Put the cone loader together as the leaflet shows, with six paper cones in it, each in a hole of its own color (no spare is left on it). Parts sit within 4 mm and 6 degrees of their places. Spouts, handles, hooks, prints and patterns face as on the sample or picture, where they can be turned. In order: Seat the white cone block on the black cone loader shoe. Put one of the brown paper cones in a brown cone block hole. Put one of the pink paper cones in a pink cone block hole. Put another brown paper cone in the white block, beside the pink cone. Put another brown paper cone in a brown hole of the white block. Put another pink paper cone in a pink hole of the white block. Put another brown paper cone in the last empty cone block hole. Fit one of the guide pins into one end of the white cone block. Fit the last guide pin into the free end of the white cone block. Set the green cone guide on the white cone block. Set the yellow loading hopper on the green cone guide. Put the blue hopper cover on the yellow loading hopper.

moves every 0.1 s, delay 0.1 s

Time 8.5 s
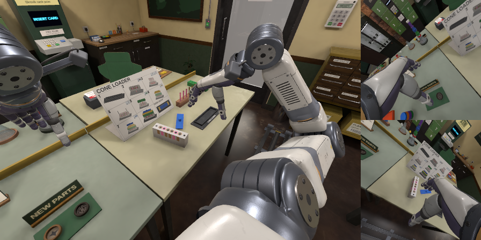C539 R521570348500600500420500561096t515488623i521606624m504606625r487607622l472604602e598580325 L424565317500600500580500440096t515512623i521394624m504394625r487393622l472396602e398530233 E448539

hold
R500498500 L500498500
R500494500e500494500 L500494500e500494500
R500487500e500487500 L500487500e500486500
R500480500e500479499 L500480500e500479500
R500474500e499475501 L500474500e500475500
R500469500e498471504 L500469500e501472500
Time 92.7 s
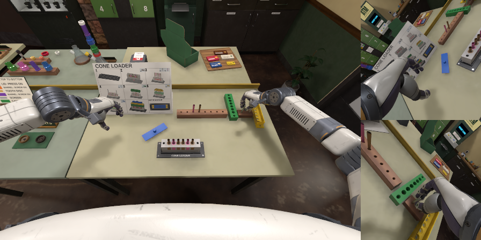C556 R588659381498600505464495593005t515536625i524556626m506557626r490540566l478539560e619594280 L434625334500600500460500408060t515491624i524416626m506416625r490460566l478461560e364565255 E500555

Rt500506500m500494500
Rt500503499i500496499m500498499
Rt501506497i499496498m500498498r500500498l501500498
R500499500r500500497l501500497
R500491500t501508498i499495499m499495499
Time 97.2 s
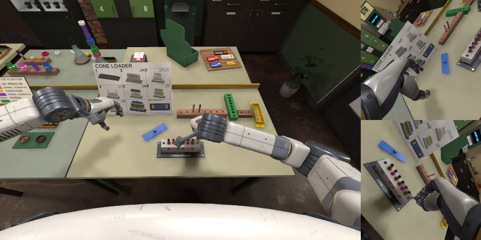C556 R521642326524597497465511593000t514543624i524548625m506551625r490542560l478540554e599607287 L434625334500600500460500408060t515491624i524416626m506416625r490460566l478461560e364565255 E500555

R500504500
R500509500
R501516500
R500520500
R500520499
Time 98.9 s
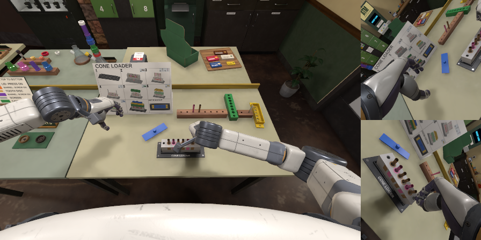C556 R521651326524597497465511593000t514543623i523548625m506552625r490542561l478540555e599609284 L434625334500600500460500408060t515491624i524416626m506416625r490460566l478461560e364565255 E500555

R500498500t500484501i502516500m500515500r500498504l500499504
R499491501i501517501m500513501r500500502
R500482502500500501500i500514500m500510501r500500502
R509472509501500503500i499511500
R522469516502500504500i498505499r500500501e525479501
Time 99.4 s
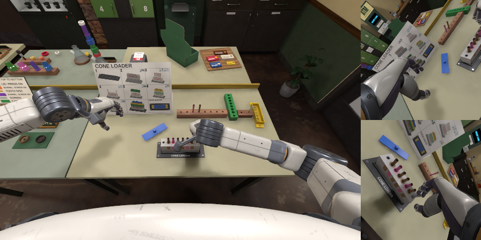C556 R522646327523597497465511593029t515526624i525571625m506571625r490540566l478539559e601608285 L434625334500600500460500408060t515491624i524416626m506416625r490460566l478461560e364565255 E500555

R536478525502500505500i499498500m500498500
R546489531501500505500i500495500m500496500
R550500534501500504500
R550506535501500504500
R550508534501500504500
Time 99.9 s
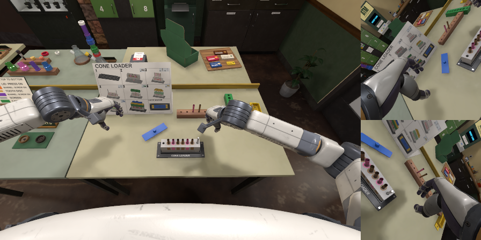C556 R539641339517599499464507593027t515526624i524568625m506568625r490540566l478539559e613599281 L434625334500600500460500408060t515491624i524416626m506416625r490460566l478461560e364565255 E500555

R550508534501500504500
R551508535502500504500
R549509534502500504500
R550509535502500504500
R549508535502500504500e509487497
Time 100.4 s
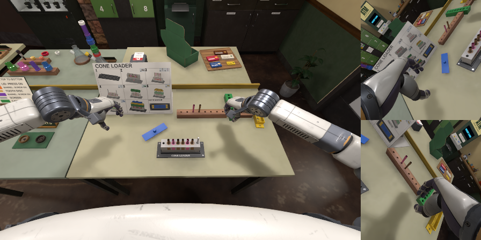C556 R565645357509600501464502593026t515526624i524568625m506567625r490540566l478539559e625590273 L434625334500600500460500408060t515491624i524416626m506416625r490460566l478461560e364565255 E500555

R550508535502500504500
R550509534501500504500
R550510534501500504500
R548512534502500504500
R544516531502500504500
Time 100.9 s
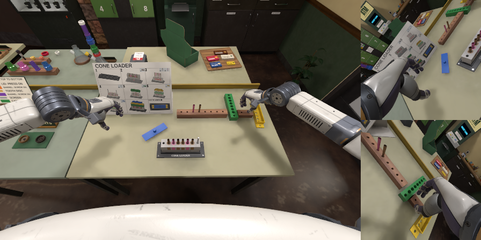C556 R586649372503600503464499593026t515526624i524568625m506567625r490540566l478539559e626586274 L434625334500600500460500408060t515491624i524416626m506416625r490460566l478461560e364565255 E500555

R537520525502500504500
R525521516
R512520508501500502500
R503515502
R500510500
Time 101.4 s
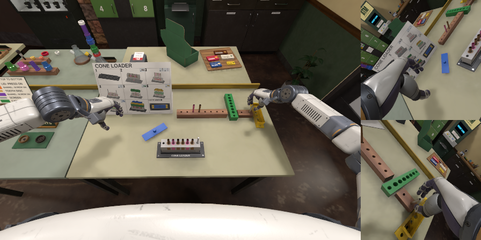C556 R598658381498600504464495593026t515526624i524568625m506567625r490540566l478539559e621590279 L434625334500600500460500408060t515491624i524416626m506416625r490460566l478461560e364565255 E500555

hold
R499502500
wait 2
Rt500504500i500497500m500495500
hold
Rt500504500i500497500m500495500
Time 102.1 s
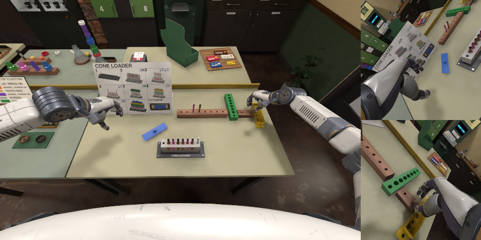C556 R598660382498600505464495593022t515528624i524566625m506565625r490540566l478539559e620591279 L434625334500600500460500408060t515491624i524416626m506416625r490460566l478461560e364565255 E500555

Rt500504500i500497500m500495500
Rt500504500i500497500m500495500
Rt500504500i500497500m500495500
Rt500504500i500496500m500495500
Rt500504500m500495500
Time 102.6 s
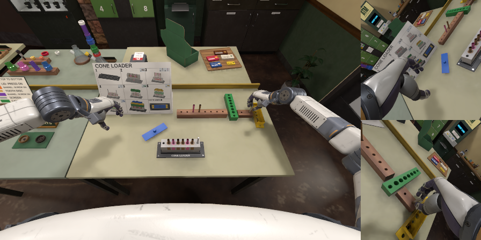C556 R598659381498600505464495593010t515534624i524562625m506557625r490540566l478539559e620591279 L434625334500600500460500408060t515491624i524416626m506416625r490460566l478461560e364565255 E500555

Rt500504500i500496500m500495500
Rt500504500i500496500m500496500
Rt500504500i500496500
Rt500505500i500496500
Rt500502499i499500500m500499499
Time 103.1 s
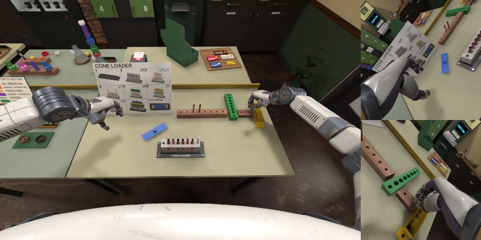C556 R598659382498600505464495593000t515539625i524557625m506551626r490540566l478539559e621591279 L434625334500600500460500408060t515491624i524416626m506416625r490460566l478461560e364565255 E500555

Rt501504498i499499499m500498498r500501498l501501498
R500496500m500498499r500500497
R500487500t500505499i499496499m500497500r500500497l501500497
R500473500r500500497l500500498
R499459499l500500498
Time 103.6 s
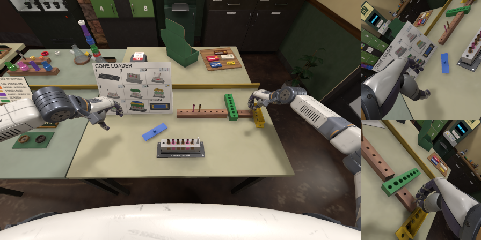C556 R598657381498600505464495593000t515540624i524557625m506549625r490540563l479540557e622589279 L434625334500600500460500408060t515491624i524416626m506416625r490460566l478461560e364565255 E500555

R493450496r500501498
R483447492e515477494
R470457487
R459469481
R450483477
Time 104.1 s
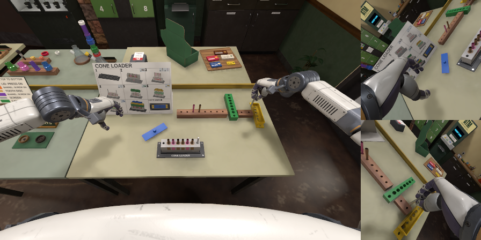C556 R591635378498600505464495593000t515540624i524557626m506548625r490541561l479540555e628581276 L434625334500600500460500408060t515491624i524416626m506416625r490460566l478461560e364565255 E500555

R447493476
R446498476
R445500475
R445500475
R445500475
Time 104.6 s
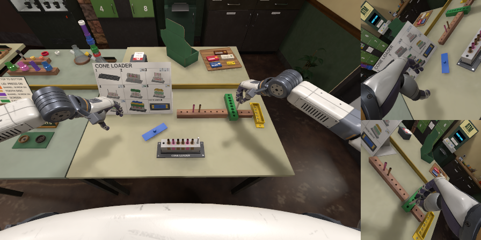C556 R568632367498600505464495593000t515540624i524557626m506548625r490541561l479540555e627583276 L434625334500600500460500408060t515491624i524416626m506416625r490460566l478461560e364565255 E500555

R446500475
R445500475e482515514
R445500475e479516516
R444500475e475517518
R445500475
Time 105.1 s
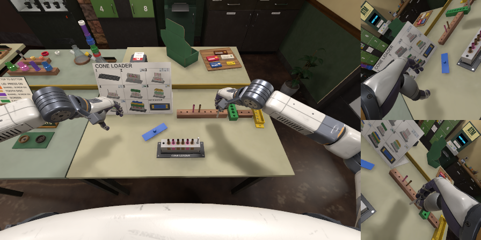C556 R540633354498600505464495593000t515540624i524557626m506548625r490541561l479540555e617593283 L434625334500600500460500408060t515491624i524416626m506416625r490460566l478461560e364565255 E500555

R445499475
R446500475
R445500475
R446500476
R445499475e456516519
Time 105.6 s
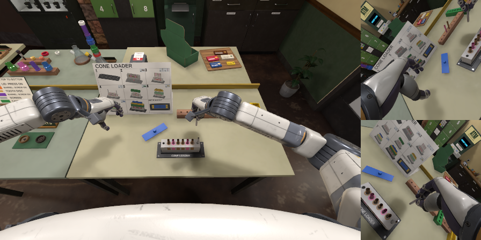C556 R514633342498600505464495593000t515540624i524557626m506548625r490541561l479540555e600603291 L434625334500600500460500408060t515491624i524416626m506416625r490460566l478461560e364565255 E500555

R445500475
R446501475
R449505477
R452511478
R464516483
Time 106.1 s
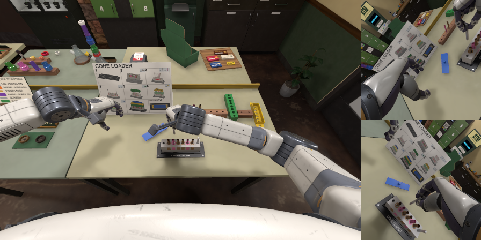C556 R492633331498600505464495593000t515540624i524557626m506548625r490541561l479540555e582608296 L434625334500600500460500408060t515491624i524416626m506416625r490460566l478461560e364565255 E500555

R478519490e482508497
R492516496e495504497
R498513499
R501507500
hold
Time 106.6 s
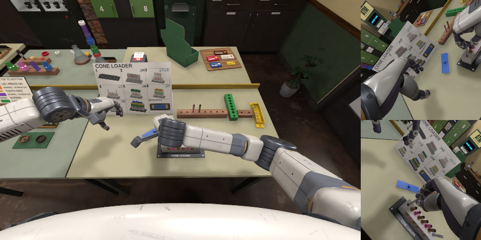C556 R481640326498600505464495593000t515540624i524557626m506548625r490541561l479540555e573612295 L434625334500600500460500408060t515491624i524416626m506416625r490460566l478461560e364565255 E500555

hold
hold
R500500500
hold
R501501499500500502500
R502502498500500504500
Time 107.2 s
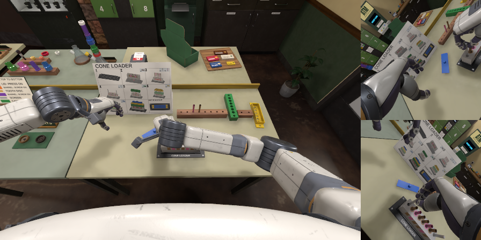C556 R482641327498600505464495593000t515540624i524557626m506548625r490541561l479540555e574613294 L434625334500600500460500408060t515491624i524416626m506416625r490460566l478461560e364565255 E500555

R502503498500500504500
R501504499
R501507500
R500510500
R500515500
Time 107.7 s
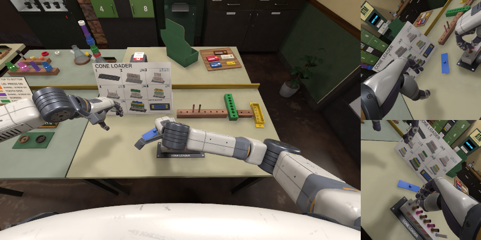C556 R482643326494600505464493593000t515540624i524557626m506548625r490541561l479540555e576614293 L434625334500600500460500408060t515491624i524416626m506416625r490460566l478461560e364565255 E500555

R500519500
R500520500
R500516500
R500509500
hold
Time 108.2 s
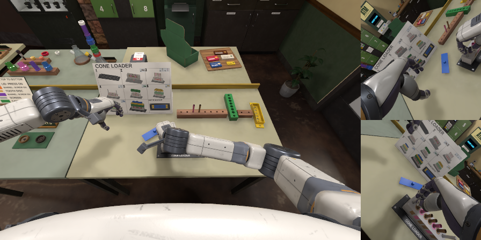C556 R482651326494600505464494593000t515540624i524557626m506548625r490541561l479540555e576616289 L434625334500600500460500408060t515491624i524416626m506416625r490460566l478461560e364565255 E500555

hold
hold
hold
hold
hold
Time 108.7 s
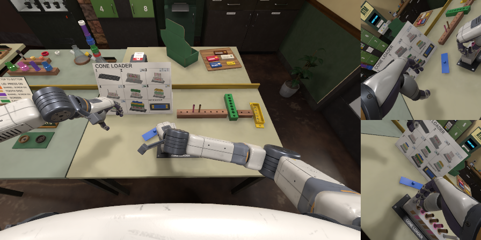C556 R482652326494600505464493593000t515540624i524557626m506548625r490541561l479540555e577616289 L434625334500600500460500408060t515491624i524416626m506416625r490460566l478461560e364565255 E500555

hold
hold
hold
Rt501503499i500497499m500501500
Rt500501500i500499500m501500500
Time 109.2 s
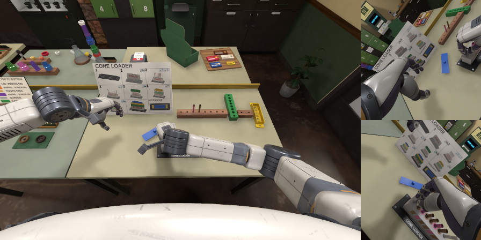C556 R482652326494600505464493593000t515540624i524557626m506548625r490541561l479540555e577616289 L434625334500600500460500408060t515491624i524416626m506416625r490460566l478461560e364565255 E500555

R500499500t500498500i500502500m500502500
R500498500t500496500i500504500m500504500
R500491500500501500500t500492500i500508500m500511500r500500501l500500501e499496505
R500484500500502500500t500481500i499520499m500523500r500500502l500500502
R503482502500507501500t500472500i499528500m500532500r500499503
